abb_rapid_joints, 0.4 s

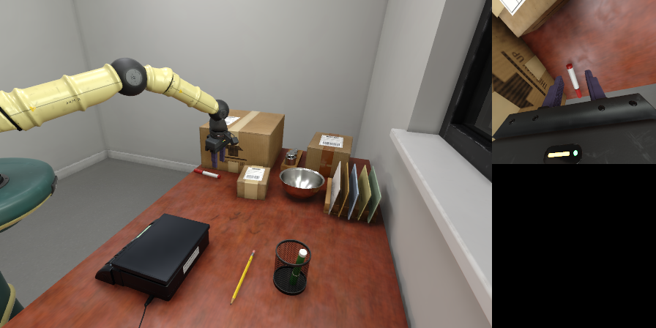R joints -16 69 -4 52 17 55 60, 711 204 97, 4 18 -98, -81 -57 -14, 41. Torso joints 670. Camera 394 -692 527, 40 81 -42, 90 -44 2
MoveAbsJ [-16.0,69.1,-4.5,51.9,16.8,55.4,60.0], vmax, fine, tool0;
g_MoveTo 41.4;
Set_torso [670.0];

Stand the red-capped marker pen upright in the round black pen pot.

MoveAbsJ [-13.9,75.2,0.7,45.5,19.7,56.7,55.4], vmax, fine, tool0;
